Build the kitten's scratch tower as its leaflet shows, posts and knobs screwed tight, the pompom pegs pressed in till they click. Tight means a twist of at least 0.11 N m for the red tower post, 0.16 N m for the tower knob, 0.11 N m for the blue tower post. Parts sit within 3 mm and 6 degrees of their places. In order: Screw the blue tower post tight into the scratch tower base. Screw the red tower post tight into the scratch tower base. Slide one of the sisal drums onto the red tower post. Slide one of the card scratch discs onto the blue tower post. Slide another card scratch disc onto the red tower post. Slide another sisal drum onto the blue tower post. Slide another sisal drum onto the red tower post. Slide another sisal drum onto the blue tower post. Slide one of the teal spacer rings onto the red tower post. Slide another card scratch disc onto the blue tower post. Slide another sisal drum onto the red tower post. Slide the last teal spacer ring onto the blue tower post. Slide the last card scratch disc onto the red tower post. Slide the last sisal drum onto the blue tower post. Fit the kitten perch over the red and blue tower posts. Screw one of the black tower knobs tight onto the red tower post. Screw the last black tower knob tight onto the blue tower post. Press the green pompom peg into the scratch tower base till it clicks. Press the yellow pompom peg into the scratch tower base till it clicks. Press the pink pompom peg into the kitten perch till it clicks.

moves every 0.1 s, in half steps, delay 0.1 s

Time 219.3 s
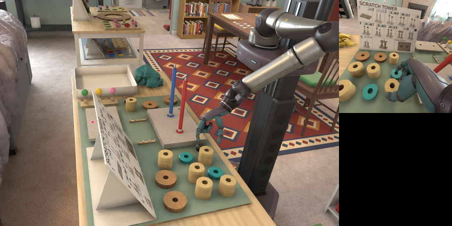C530 R550666478498588453400500504046t515505624i515588625m506544574r490540566l479539559e636558483

R499520502
R499542502498500499500
R499562502e501568496
R499566502t500505500i500495500
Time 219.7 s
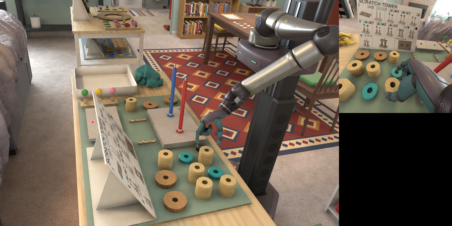C530 R550670478498588453400500504046t515505624i515588625m506544574r490540566l479539559e636561482

R499560502
R501550502t500505500i500495500
R501532502t500505500i500495500
R501516502500502500500t500504500i500495500
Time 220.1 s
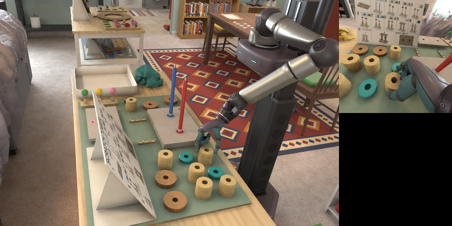C530 R550680478498588453400500504038t515510624i515583625m506544574r490540566l479539559e636572482

R499502502t500504500i500495500
R499498502500500500500t500501500i500498500
R499498502t500506500i500494500m500500499r500500499l500500499
Rt501511499i501489499m500500497r500500497l500500497
